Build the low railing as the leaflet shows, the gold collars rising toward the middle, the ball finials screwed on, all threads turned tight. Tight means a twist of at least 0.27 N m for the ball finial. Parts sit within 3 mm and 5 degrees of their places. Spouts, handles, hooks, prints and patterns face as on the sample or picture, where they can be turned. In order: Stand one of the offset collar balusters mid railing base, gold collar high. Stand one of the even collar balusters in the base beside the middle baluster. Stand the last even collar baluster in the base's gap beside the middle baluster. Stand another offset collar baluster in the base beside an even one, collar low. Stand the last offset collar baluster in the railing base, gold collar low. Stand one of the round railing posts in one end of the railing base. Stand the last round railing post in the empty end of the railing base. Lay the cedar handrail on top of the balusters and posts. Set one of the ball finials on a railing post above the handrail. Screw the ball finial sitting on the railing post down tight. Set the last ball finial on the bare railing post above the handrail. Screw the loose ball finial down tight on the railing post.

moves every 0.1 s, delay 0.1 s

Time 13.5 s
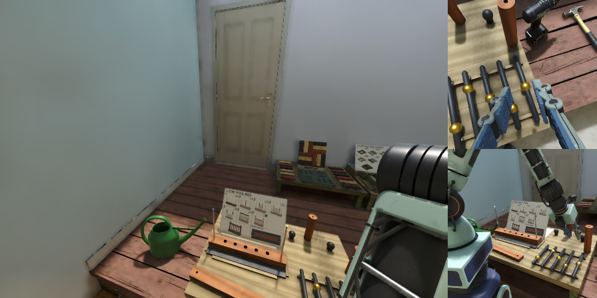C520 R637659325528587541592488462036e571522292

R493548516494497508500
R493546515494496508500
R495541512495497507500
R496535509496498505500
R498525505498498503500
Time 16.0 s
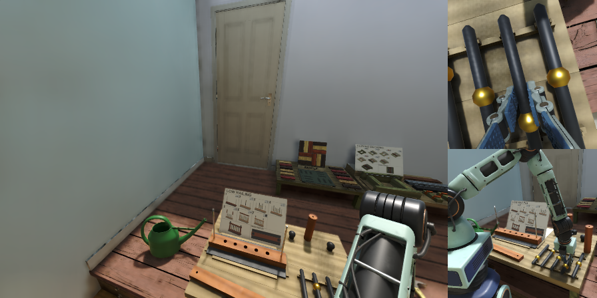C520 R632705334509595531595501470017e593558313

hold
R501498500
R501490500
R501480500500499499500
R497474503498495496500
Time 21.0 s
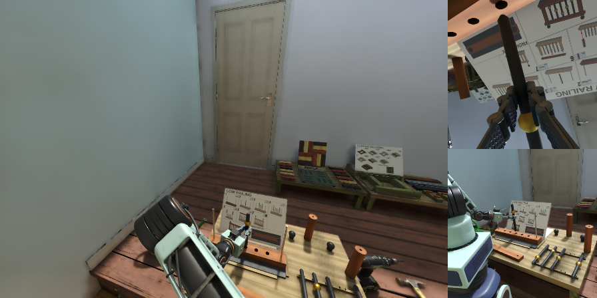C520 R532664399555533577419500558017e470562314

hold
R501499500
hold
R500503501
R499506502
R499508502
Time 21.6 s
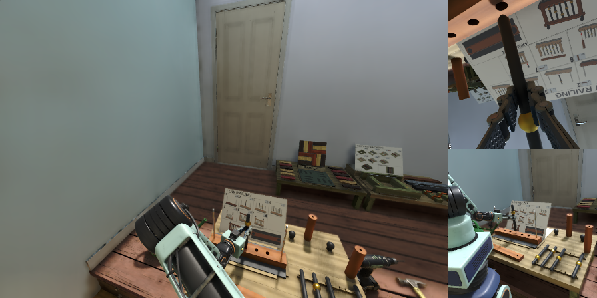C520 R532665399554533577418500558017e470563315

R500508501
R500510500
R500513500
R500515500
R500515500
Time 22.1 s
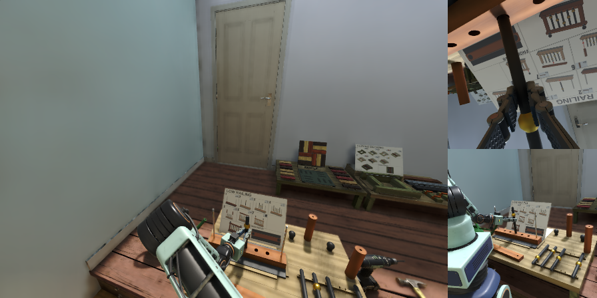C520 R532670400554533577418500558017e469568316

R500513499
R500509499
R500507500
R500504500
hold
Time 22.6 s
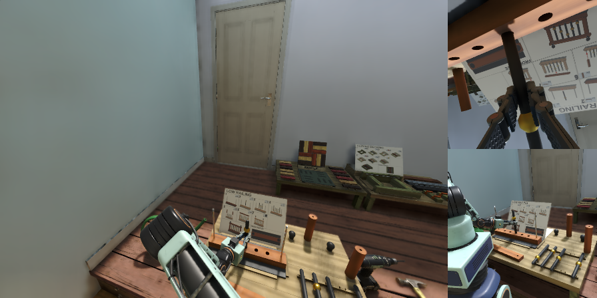C520 R532677400554533577418500558017e468574318

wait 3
R500500499
hold
hold
R500500499500500500519
hold
hold
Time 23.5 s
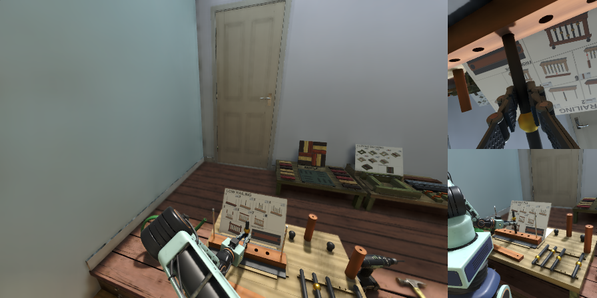C520 R532677399554533577418500558021e468575318

hold
hold
hold
R497498496
R492495488
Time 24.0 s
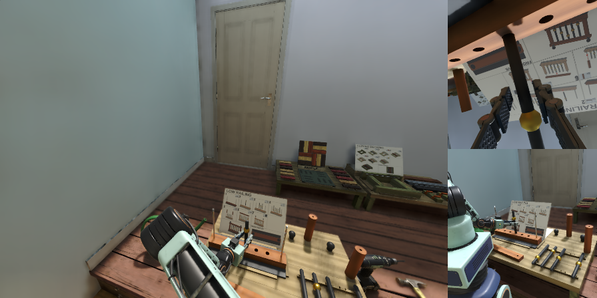C520 R532677399554533577418500558036e468574318

R490492478498500501500
R494490470495498502500
R508494465491496504500
R527503465489496505500
R539510468488496506500
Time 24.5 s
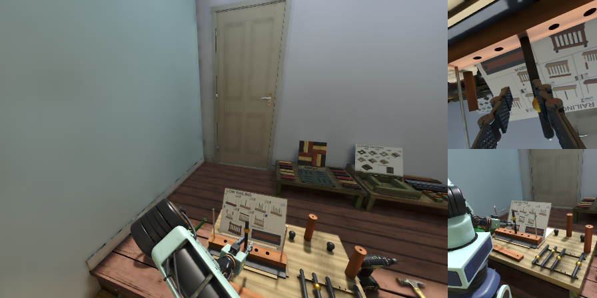C520 R532673385549542576416501554036e468564313

R544513470487496506500
R547513471487496506500
R547513473488496506500
R547512475488496506500
R547511475488496506500
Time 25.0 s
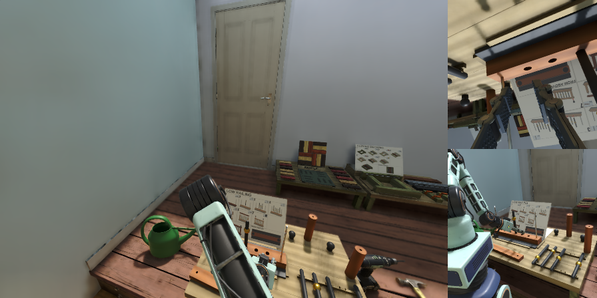C520 R556680369538564567412503547036e489556327

R547509476489497505500
R548507476489497505500
R548506477489497505500
R548505476489497505500e558490501
R546504474490497505500e555491496
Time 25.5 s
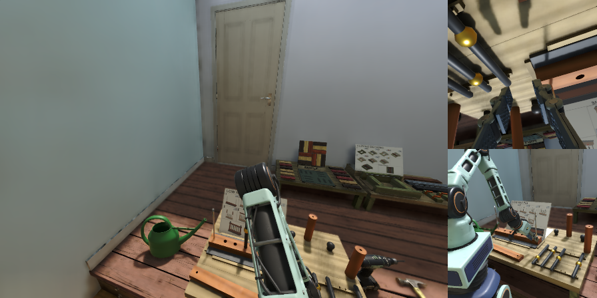C520 R582684355527579554409503541036e523551336

R545504473490496505500e555492492
R546504472490496505500e553493489
R546505471490496505500e550495487
R541507472490496505500e543500488
R535508474490497505500e535504491
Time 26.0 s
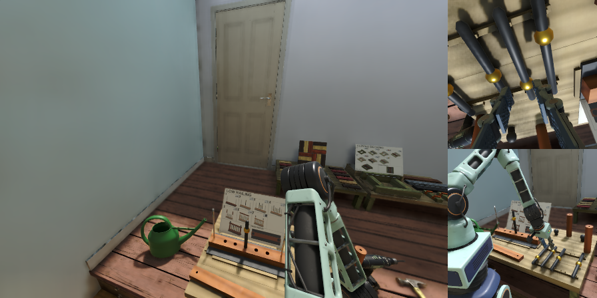C520 R607686340516590541406501534036e553548331

R526509480491497504500
R515510488494497503500
R507508494496498502500
hold
R500500500
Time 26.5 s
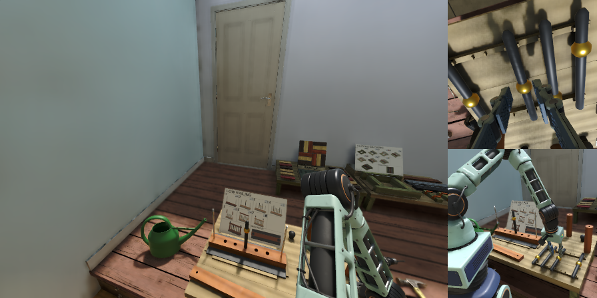C520 R617691333508595530405499530036e566551329

hold
hold
R500509500
R499518500
R499525500
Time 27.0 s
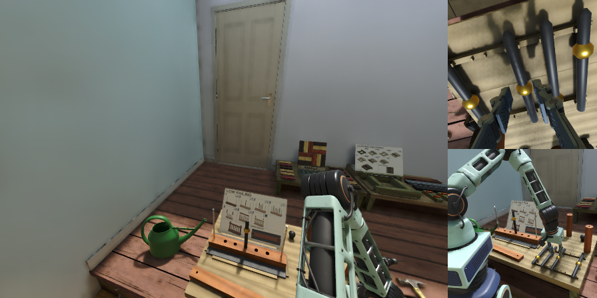C520 R617693333508595530405499530036e567552329

R500526500
R500522500
R500516499
R500508500
hold
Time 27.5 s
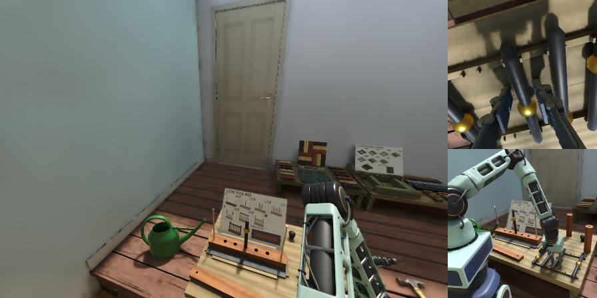C520 R617705333508595530405499530036e571563333

hold
R500499500500500500464
hold
R500500499
hold
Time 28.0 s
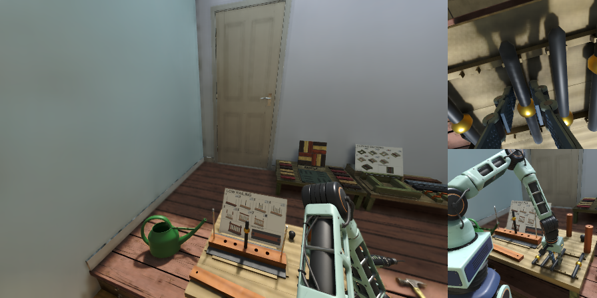C520 R617705333508595530405499530020e571563333

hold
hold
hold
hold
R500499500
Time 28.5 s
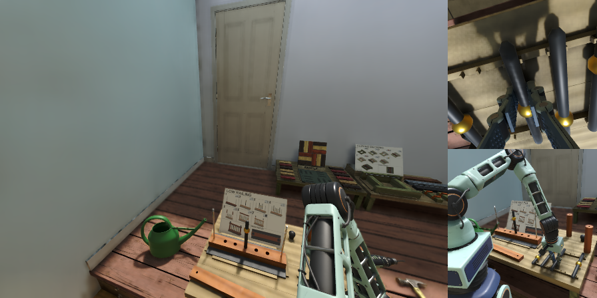C520 R617705333508595530405499530017e571563333

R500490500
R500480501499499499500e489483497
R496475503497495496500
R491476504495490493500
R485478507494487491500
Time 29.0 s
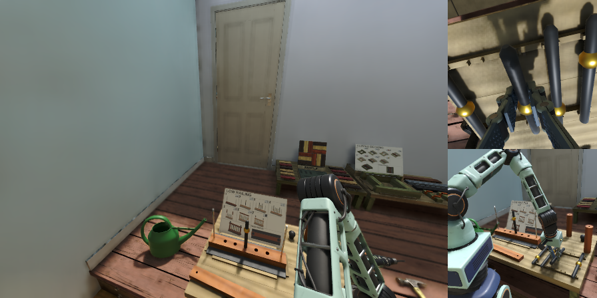C520 R616696333511595528403504525019e566557332

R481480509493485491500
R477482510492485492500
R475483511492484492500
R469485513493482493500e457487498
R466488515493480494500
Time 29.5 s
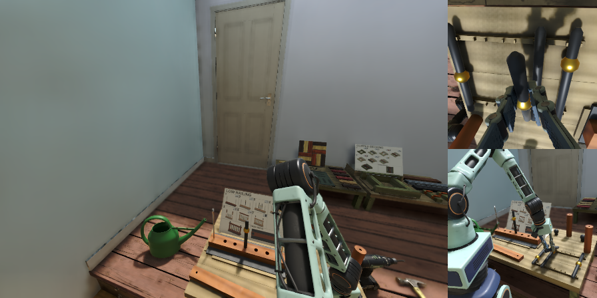C520 R606685338523595518403524500021e544546333

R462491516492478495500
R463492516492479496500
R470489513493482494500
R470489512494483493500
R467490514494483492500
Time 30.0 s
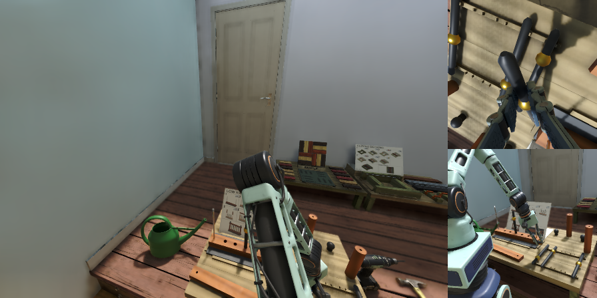C520 R589679345531594515413534465017e522540328

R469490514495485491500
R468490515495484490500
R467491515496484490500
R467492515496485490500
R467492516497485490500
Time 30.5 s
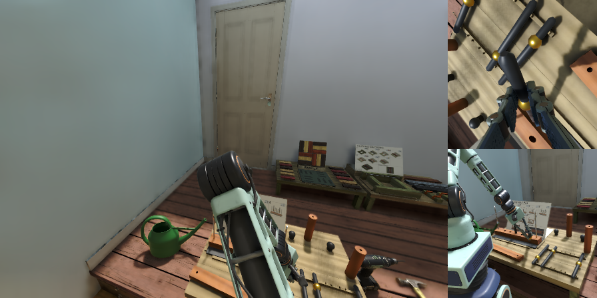C520 R570674353544588518437544436017e500537318

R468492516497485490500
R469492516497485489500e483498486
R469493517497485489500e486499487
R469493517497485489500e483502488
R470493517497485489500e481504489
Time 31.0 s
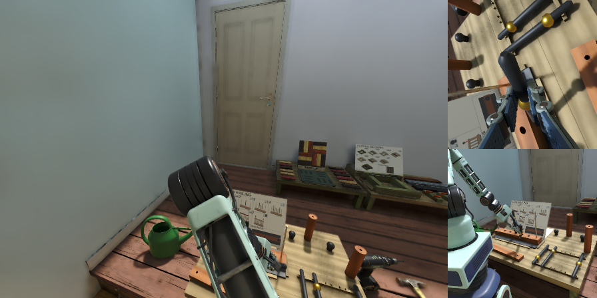C520 R554670361554580526465549421017e491536312

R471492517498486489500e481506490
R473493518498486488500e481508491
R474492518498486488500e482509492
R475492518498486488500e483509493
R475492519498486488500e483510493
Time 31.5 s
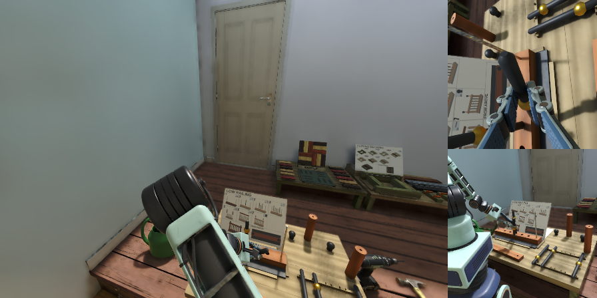C520 R539666371562568538499549413017e481540307

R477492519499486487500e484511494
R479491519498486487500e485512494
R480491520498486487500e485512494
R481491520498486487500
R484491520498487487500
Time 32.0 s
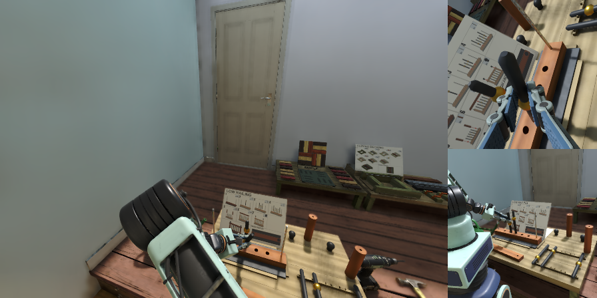C520 R528661382566555552533542415017e473546304

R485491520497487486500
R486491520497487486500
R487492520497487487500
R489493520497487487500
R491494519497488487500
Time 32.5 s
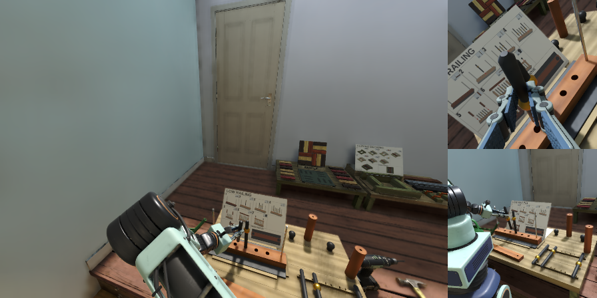C520 R520657393563542565561525425017e467552303

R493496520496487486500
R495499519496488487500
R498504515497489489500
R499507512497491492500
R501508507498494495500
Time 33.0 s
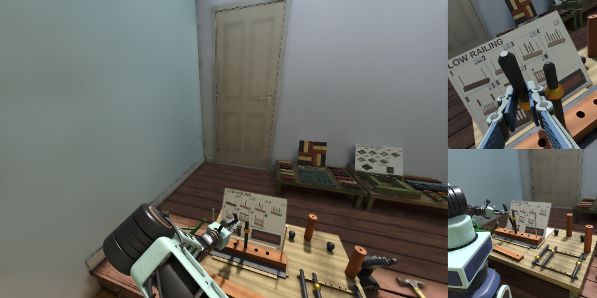C520 R517657402557533576579504439017e463559304

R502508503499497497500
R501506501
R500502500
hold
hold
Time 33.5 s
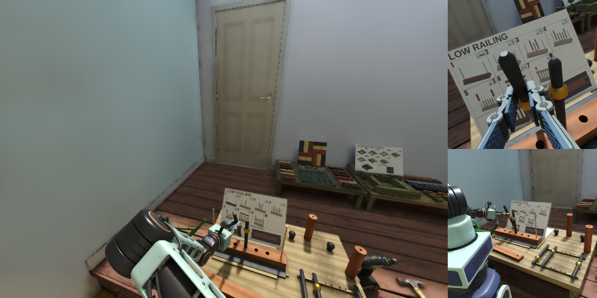C520 R518660404555532577582500442017e462564305

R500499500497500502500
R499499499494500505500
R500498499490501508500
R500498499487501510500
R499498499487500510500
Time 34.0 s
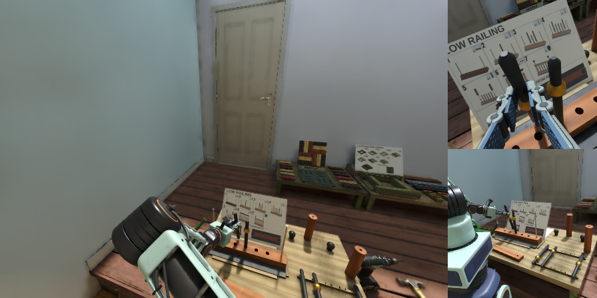C520 R518659404552545573581500442017e466557306

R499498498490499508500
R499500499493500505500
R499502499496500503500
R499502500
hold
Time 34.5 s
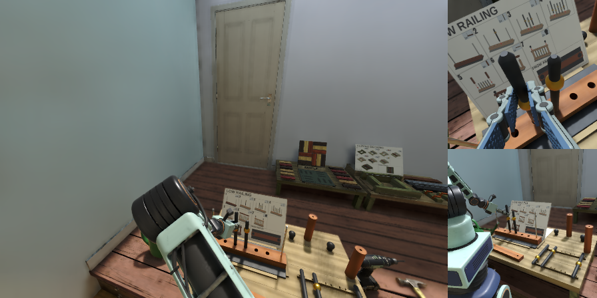C520 R517659403546561565581501442017e476545307

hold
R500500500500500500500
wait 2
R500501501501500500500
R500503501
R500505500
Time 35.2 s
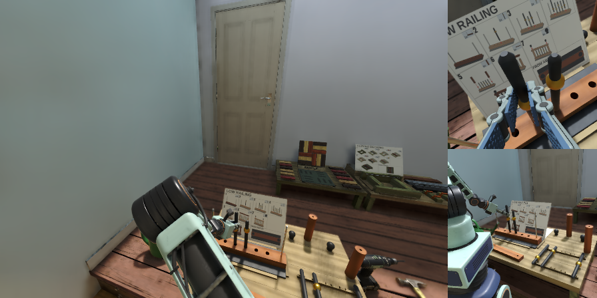C520 R517660403546560565581502442017e476546307

R500508499
R500512500
R500515500
R500515500
R500512500
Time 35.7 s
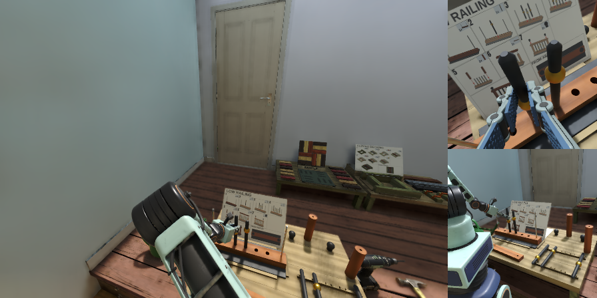C520 R517666403546560566581502442017e474550309

R500510500
R500507499
R500504499
hold
hold
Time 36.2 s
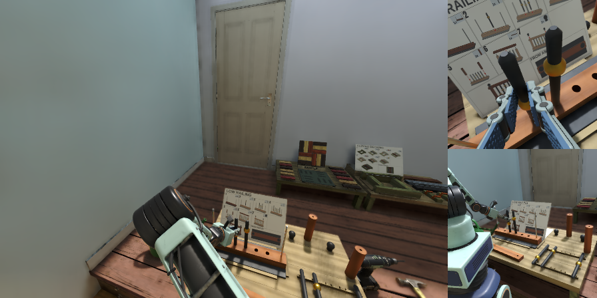C520 R517670403546560566581502442017e472554311

R500501500500500500518
hold
hold
hold
hold
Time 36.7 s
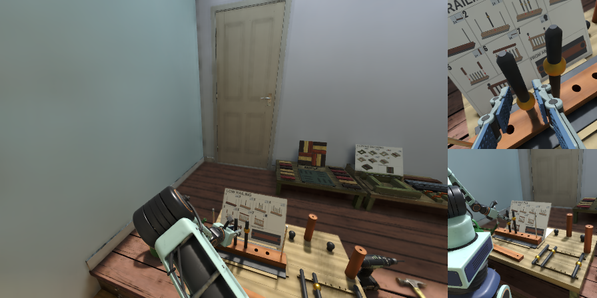C520 R517670403546560566581502442036e472554311

hold
R497497497
R493491490
R492484481498500500500e500481482
R495480473494499501500e507470479
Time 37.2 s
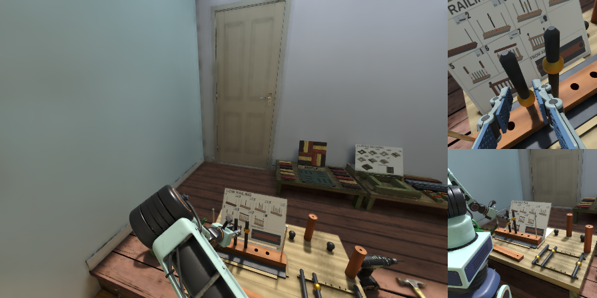C520 R515668400546560566581502442036e472552309

R508483468490498503500
R526492466486498504500
R539502468483499504500
R545506470483499505500
R547508472484499505500
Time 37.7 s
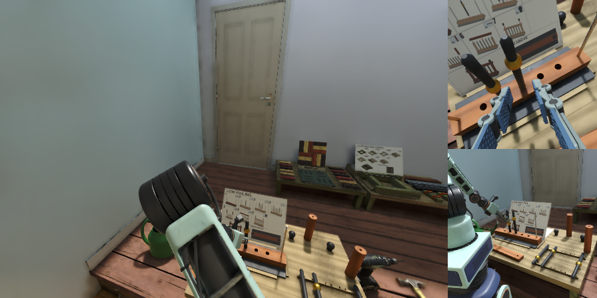C520 R526663383539576551584494445036e483535303

R550509473485499505500e525492512
R549509476487499505500e519499514
R550510478489499505500e514505517
R550510478490499505500e517507520
R549508480492498505500e525505522
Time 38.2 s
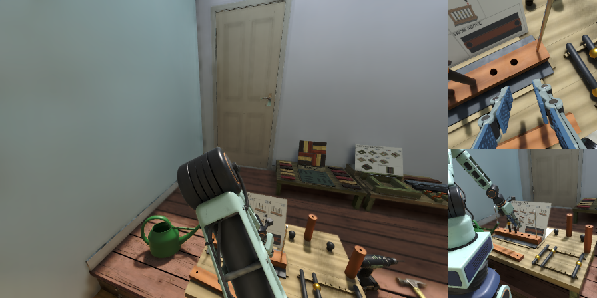C520 R552667370530590532586489449036e496532310

R550508480493498504500e532504522
R551508481495498504500e537505521
R550508481497498504500e541504519
R550508480498498503500e542506518
R549508480498498503500
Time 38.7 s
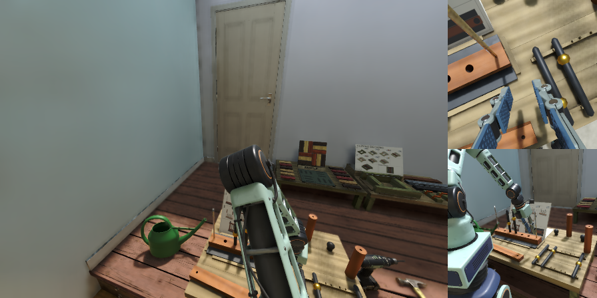C520 R582672358520595524589493454036e519535323

R548508480499498502500
R549508479500497502500
R549509477501497502500
R548509477502497501500
R546509477502497500500e542518507
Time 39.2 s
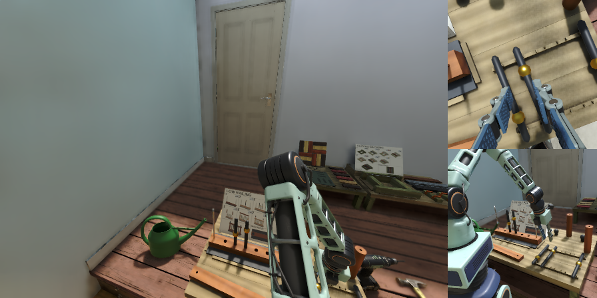C520 R605676348515596524591497458036e537540329

R546510475502497500500e543520505
R547512474503497501500e546522503
R544513474503496501500
R544514472502496500500
R540515474502496499500
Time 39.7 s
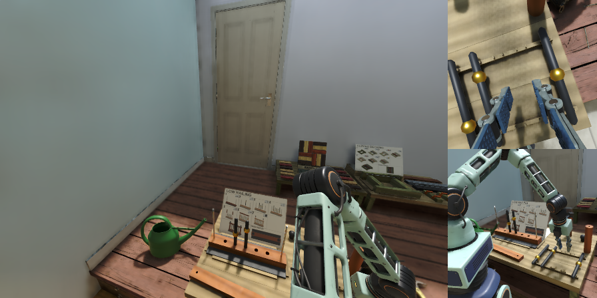C520 R630683334511595530594500465036e562551331

R534516477502497499500
R524515483501498500500
R515513489500498500500
R507509495
hold
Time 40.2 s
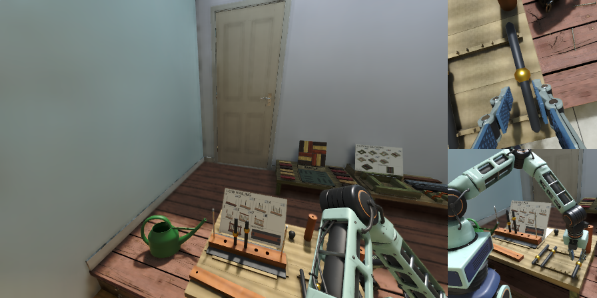C520 R644691325509594532595501470036e580562327

hold
R500500500499500500500
hold
hold
R500509499
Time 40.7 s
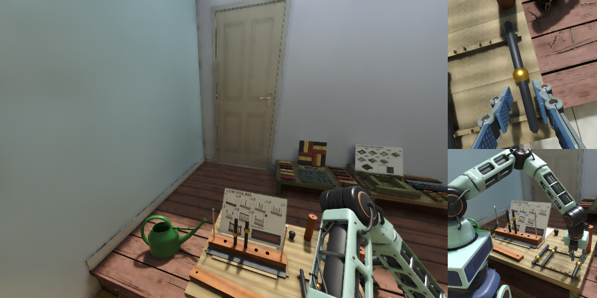C520 R644691324509594531595501470036e581563327

R500518499
R500524500
R500526500
R499522500
R500515499
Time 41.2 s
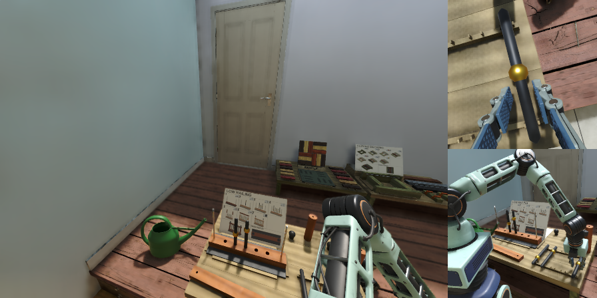C520 R644702324509595531595501470036e584570327

R500507500
hold
R500500500
R500500500500500500464
hold
hold
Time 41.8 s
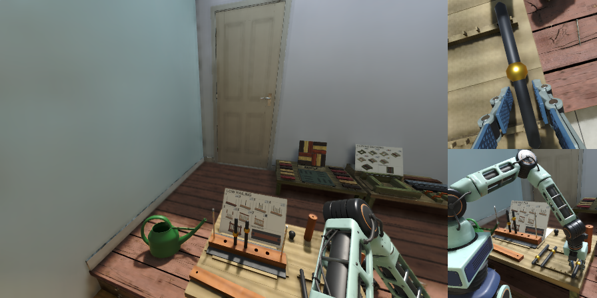C520 R644705324509594532595501470036e585573327

hold
hold
hold
hold
hold
